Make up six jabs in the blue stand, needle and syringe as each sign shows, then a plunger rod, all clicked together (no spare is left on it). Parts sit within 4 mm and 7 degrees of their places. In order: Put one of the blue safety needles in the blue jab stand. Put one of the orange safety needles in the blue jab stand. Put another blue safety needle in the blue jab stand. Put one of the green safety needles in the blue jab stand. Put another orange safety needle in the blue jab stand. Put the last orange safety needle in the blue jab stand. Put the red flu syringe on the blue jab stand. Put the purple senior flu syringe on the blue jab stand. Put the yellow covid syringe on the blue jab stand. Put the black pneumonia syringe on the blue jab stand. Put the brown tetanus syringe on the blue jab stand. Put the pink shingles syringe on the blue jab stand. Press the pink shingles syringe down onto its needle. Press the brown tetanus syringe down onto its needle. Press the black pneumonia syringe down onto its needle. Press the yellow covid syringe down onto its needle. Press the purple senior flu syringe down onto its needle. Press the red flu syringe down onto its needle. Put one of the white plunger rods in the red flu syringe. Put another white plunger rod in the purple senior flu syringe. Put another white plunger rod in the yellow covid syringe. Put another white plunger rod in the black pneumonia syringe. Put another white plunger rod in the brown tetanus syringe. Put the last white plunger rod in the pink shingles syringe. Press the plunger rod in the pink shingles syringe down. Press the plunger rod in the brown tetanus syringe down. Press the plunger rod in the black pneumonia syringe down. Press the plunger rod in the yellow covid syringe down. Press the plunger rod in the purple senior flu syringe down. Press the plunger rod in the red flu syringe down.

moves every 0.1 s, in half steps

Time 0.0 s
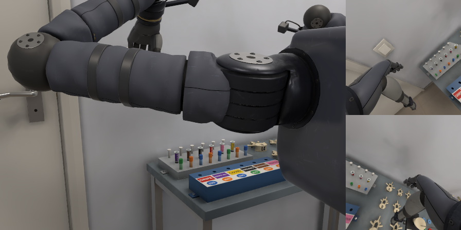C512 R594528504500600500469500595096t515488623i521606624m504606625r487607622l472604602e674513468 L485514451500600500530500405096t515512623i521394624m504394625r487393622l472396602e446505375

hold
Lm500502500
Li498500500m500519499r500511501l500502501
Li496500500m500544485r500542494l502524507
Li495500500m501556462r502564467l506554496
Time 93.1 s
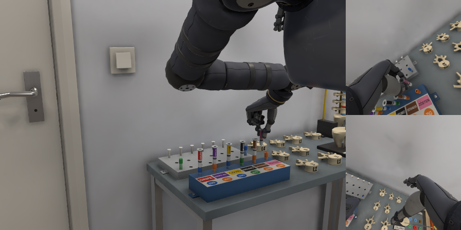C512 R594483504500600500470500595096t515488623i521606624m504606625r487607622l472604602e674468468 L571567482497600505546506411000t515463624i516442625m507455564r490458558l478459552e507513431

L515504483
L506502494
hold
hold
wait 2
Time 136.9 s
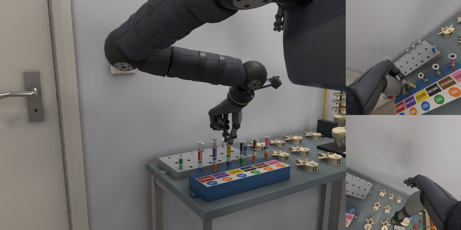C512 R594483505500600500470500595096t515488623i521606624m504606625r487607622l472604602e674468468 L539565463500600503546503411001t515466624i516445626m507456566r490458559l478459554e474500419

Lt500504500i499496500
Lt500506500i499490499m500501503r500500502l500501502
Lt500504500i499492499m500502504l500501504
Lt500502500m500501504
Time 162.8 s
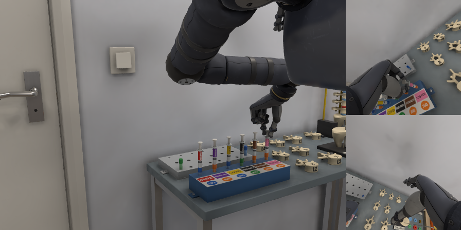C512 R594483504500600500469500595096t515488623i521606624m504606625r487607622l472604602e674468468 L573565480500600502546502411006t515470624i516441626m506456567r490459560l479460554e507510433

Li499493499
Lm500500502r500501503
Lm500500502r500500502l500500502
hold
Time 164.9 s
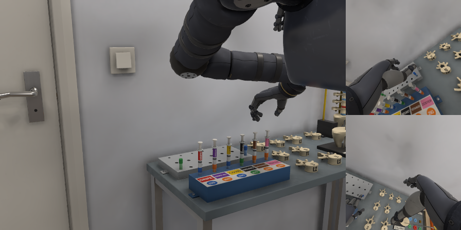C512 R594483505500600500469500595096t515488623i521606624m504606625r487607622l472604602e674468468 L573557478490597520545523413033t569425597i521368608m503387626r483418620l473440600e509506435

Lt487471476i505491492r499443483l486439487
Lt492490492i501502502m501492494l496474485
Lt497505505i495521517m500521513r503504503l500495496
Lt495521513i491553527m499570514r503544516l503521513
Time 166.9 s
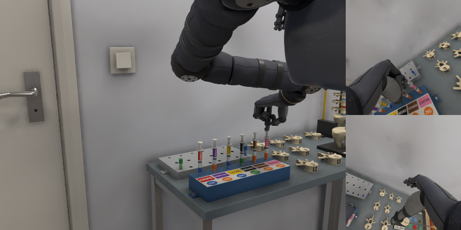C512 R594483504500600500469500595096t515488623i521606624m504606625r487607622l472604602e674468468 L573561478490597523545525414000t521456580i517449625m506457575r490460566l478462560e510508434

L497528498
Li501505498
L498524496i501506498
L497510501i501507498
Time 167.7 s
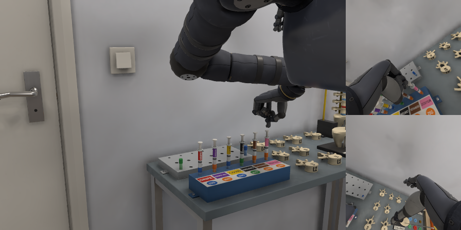C512 R594483505500600500469500595096t515488623i521606624m504606625r487607622l472604602e674468468 L572558479490597520545523413000t521456580i518455624m506457575r490460566l478462560e509507435

L450488471i499497501e448490489
L446500473e447492486
L458512481
L479520489
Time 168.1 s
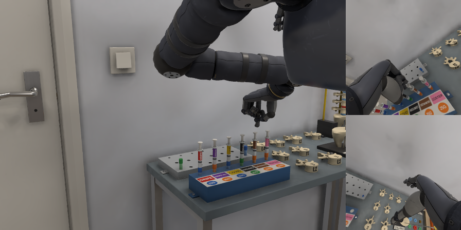C512 R593483504500600500469500595096t515488623i521606624m504606625r487607622l472604602e674468468 L562557473490597521545523413000t521456580i517452624m506457575r490460566l478462560e499506432

L494526494
L500530496
L500532496
L499530494497500501500
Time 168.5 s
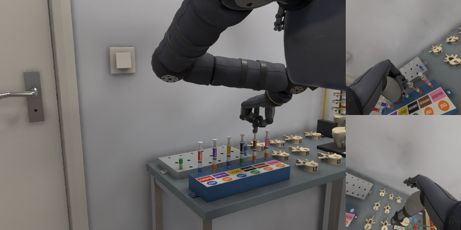C512 R594483504500600500469500595096t515488623i521606624m504606625r487607622l472604602e674468468 L562561473490597522545524414000t521456580i517451625m506457575r490460566l478462560e499508431

hold
hold
Li501504499
hold
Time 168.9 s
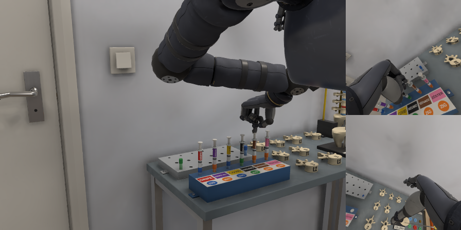C512 R594483504500600500469500595096t515488623i521606624m504606625r487607622l472604602e674468468 L562561473490597523545525414000t521456580i517449625m506457575r490460566l478462560e499508431

Li501505498
Li501505498
Li501506498
Li500503499
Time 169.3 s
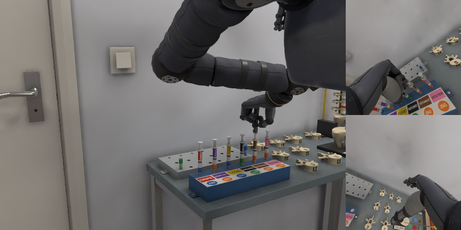C512 R594483504500600500470500595096t515488623i521606624m504606625r487607622l472604602e674468468 L562561473490597523545525414000t521456580i517451625m506457575r490460566l478462560e499508431

hold
Li501505498
L497522498
L497506501i501506498
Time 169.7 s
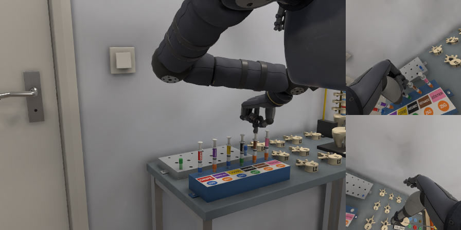C512 R594483504500600500470500595096t515488623i521606624m504606625r487607622l472604602e674468468 L562561472490597522545525414000t521456580i517453624m506457575r490460566l478462560e499508431

L499490502i501506498e499488506
L500478504e499482509
L492472497i500499501
L468480480
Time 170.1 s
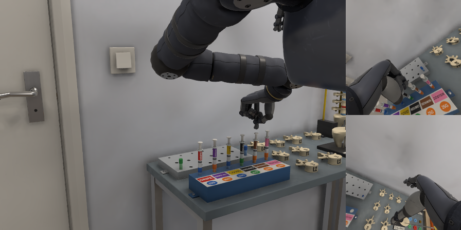C512 R594483505500600500469500595096t515488623i521606624m504606625r487607622l472604602e674468468 L561557473490597520545523413000t521456580i518456623m506457575r490460566l478462560e498506432

L445492471i499498501
L446504473
L462514481i499498501e466496483
L482522491i500498501
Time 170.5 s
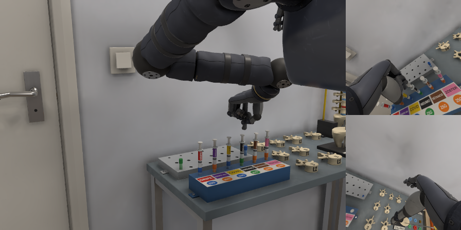C512 R593483504500600500469500595096t515488623i521606624m504606625r487607622l472604602e674468468 L551558467490597520545523413000t521456580i517454624m506457575r490460566l478462560e488505427

L497526498
L500532496
L500530496
L497528493
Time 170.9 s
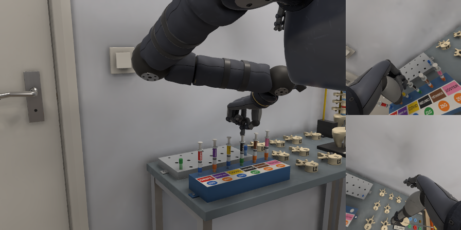C512 R594483504500600500469500595096t515488623i521606624m504606625r487607622l472604602e674468468 L551561467490597521545524414000t521456580i517452625m506457575r490460566l478462560e488507426

hold
Li500502499
hold
Li500504499
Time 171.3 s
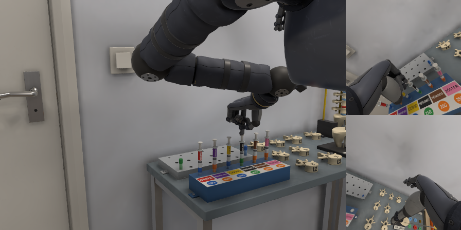C512 R594483504500600500469500595096t515488623i521606624m504606625r487607622l472604602e674468468 L551561467490597523545525414000t521456580i517450625m506457575r490460566l478462560e487507426

L498522496
L498506499
L498490503e499488506
L497478505i500502499e497482508
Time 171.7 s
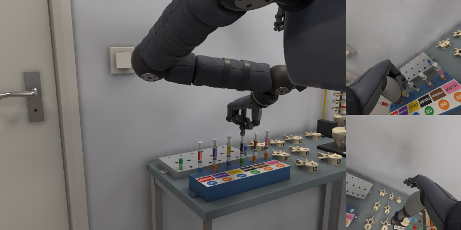C512 R594483504500600500470500595096t515488623i521606624m504606625r487607622l472604602e674468468 L550560467490597520545523413000t521456580i517453624m506457575r490460566l478462560e487506426

L492472497i500501500
L468478480i500499500
L448490470
L448504474
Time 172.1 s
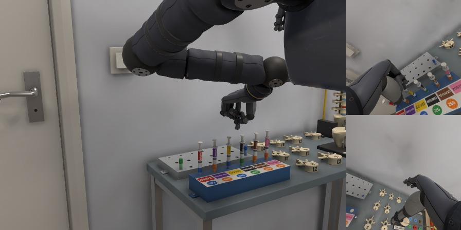C512 R594483504500600500469500595096t515488623i521606624m504606625r487607622l472604602e674468468 L544556464490597520545523413000t521456580i517453624m506457575r490460566l478462560e481503423

L462516481i500501500e467494477
L482522491
L498526496i500501500
L502532497i500499500
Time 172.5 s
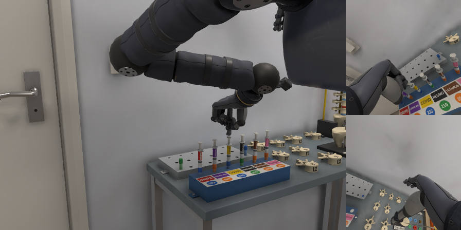C512 R593483504500600500469500595096t515488623i521606624m504606625r487607622l472604602e674468468 L539559461490597520545523413000t521456580i517454624m506457575r490460566l478462560e477504420

L500530496
L497528493
Li500499500
Li500499500
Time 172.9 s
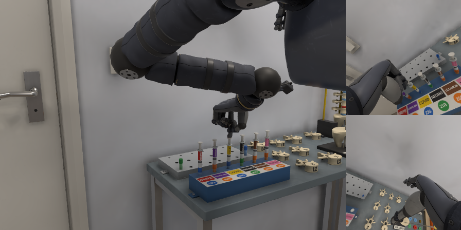C512 R594483504500600500469500595096t515488623i521606624m504606625r487607622l472604602e674468468 L540561461490597522545525414000t521456580i518454624m506457575r490460566l478462560e477505419

hold
L498520496
L497504498
L496488502e499486506
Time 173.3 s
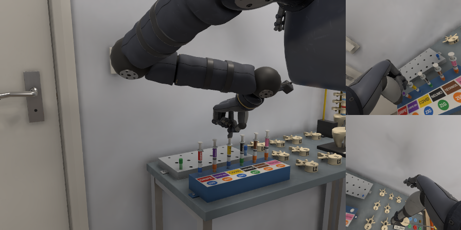C512 R594483504500600500470500595096t515488623i521606624m504606625r487607622l472604602e674468468 L540561461490597521545523414000t521456580i518455624m506457575r490460566l478462560e477505419

L499476506
L492472497i500499500
L468480480
L447490472
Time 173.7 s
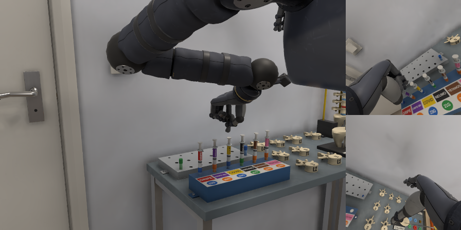C512 R594483505500600500469500595096t515488623i521606624m504606625r487607622l472604602e674468468 L536556460489597520545523413000t521456580i518455623m506457575r490460566l478462560e473501418

L449504473i500499500e455484463
L462514481
L482522491
L498526496
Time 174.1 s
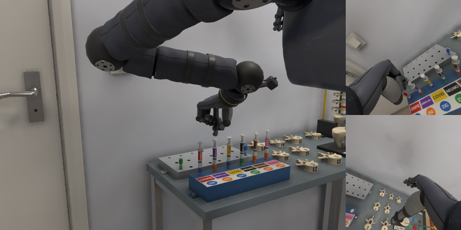C512 R593483504500600500469500595096t515488623i521606624m504606625r487607622l472604602e674468468 L528559455490597520545523413000t521456580i518455623m506457575r490460566l478462560e467500411

L500532496i500499500
L499532494
hold
L496526495
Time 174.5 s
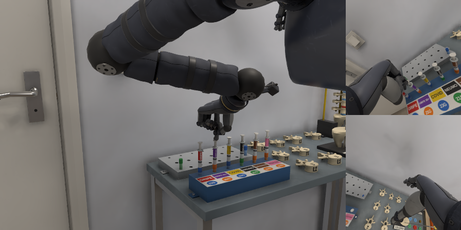C512 R594483504500600500469500595096t515488623i521606624m504606625r487607622l472604602e674468468 L529561455490597522545524414000t521457580i518456623m506457575r490460566l478462560e467502411

Li499498501
hold
L496526495i499497501
Li499496501
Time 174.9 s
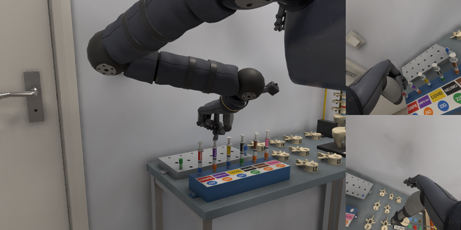C512 R594483504500600500470500595096t515488623i521606624m504606625r487607622l472604602e674468468 L529561455490597522545525414000t521456580i517453624m506457575r490460566l478462560e467502411

Li499495501
Li499497501
L496520500
L496502502i499496501e501492506
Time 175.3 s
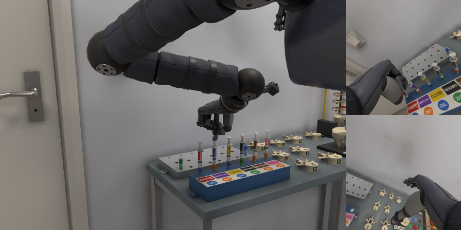C512 R594483504500600500470500595096t515488623i521606624m504606625r487607622l472604602e674468468 L529561455490597522545524414000t521456580i517452625m506457575r490460566l478462560e467502411

L496486502i499496501e499484509
L498476503
L490472496i500498501
L465480481i500501500
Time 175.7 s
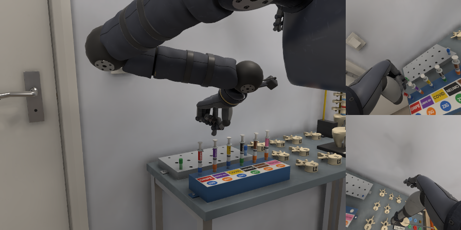C512 R594483505500600500469500595096t515488623i521606624m504606625r487607622l472604602e674468468 L527557455490597520545523413000t521456580i517451625m506457575r490460566l478462560e466499411

L448494470i500501500
L449506473e461482450
L464516482e476488466
L484522492
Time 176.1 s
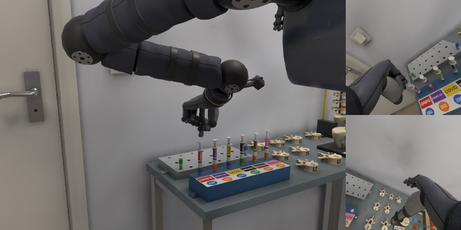C512 R593483504500600500469500595096t515488623i521606624m504606625r487607622l472604602e674468468 L518557450490597520545523413000t521456580i517452624m506457575r490460566l478462560e458495401

L497526498
L502532497
L499530494
L498528492
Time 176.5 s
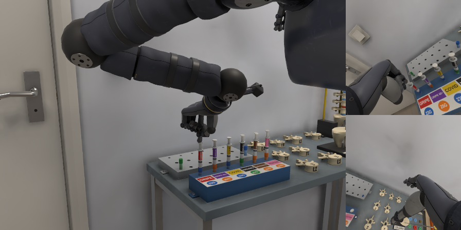C512 R594483504500600500470500595096t515488623i521606624m504606625r487607622l472604602e674468468 L517561450490597522545524414000t521456580i517450625m506457575r490460566l478462560e458497400

hold
hold
Li501505499
hold
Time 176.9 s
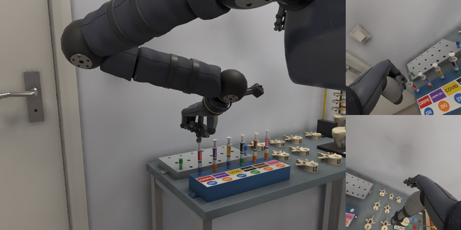C512 R594483504500600500470500595096t515488623i521606624m504606625r487607622l472604602e674468468 L517561450489597523545525414000t521456580i517448626m506457575r490460566l478462560e458498400

L498520496i501507498
L498502499
L497486501e499486506
L498476503
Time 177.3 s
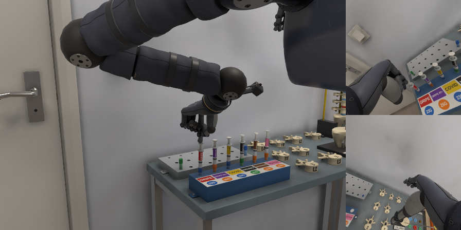C512 R594483504500600500470500595096t515488623i521606624m504606625r487607622l472604602e674468468 L517561449490597521545523414000t521456580i517454624m506457575r490460566l478462560e457497400

L501468503i500499500
L503464499i500498501
L497460505
L487450525
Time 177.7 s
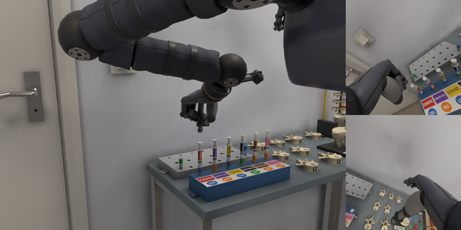C512 R594483504500600500469500595096t515488623i521606624m504606625r487607622l472604602e674468468 L517554450490597520545523413000t521456580i518453624m506457575r490460566l478462560e456493400

L479446546e488454500
L472454560e488452500
L472468560
L478478547
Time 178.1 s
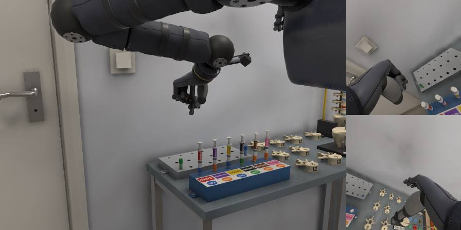C512 R594483505500600500469500595096t515488623i521606624m504606625r487607622l472604602e674468468 L512543460490597520545523413000t521456580i518452624m506457575r490460566l478462560e454484400

L485486531
hold
L498500503
hold
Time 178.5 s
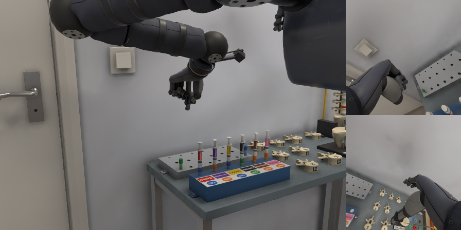C512 R594483505500600500470500595096t515488623i521606624m504606625r487607622l472604602e674468468 L510541466490597520545522413000t521456580i518452624m506457575r490460566l478462560e454483400

hold
hold
hold
hold
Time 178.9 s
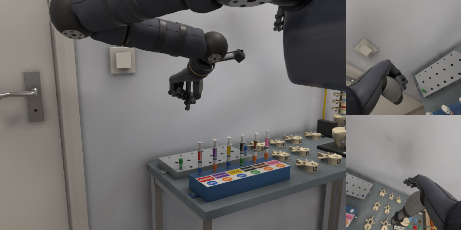C512 R594483505500600500470500595096t515488623i521606624m504606625r487607622l472604602e674468468 L509541466490597520545523413000t521456580i518452624m506457575r490460566l478462560e454483400

hold
hold
hold
hold
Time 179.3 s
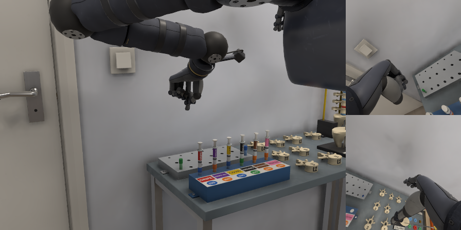C512 R594483504500600500469500595096t515488623i521606624m504606625r487607622l472604602e674468468 L509541466490597520545523413000t521456580i518452624m506457575r490460566l478462560e454483400

hold
hold
hold
hold
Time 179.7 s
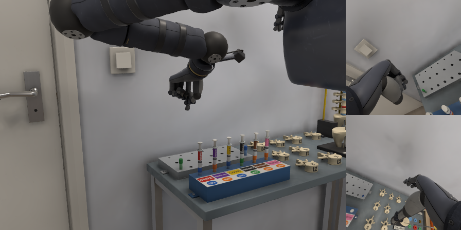C512 R594483504500600500469500595096t515488623i521606624m504606625r487607622l472604602e674468468 L509541466490597520545523413000t521456580i518452624m506457575r490460566l478462560e454483400

done
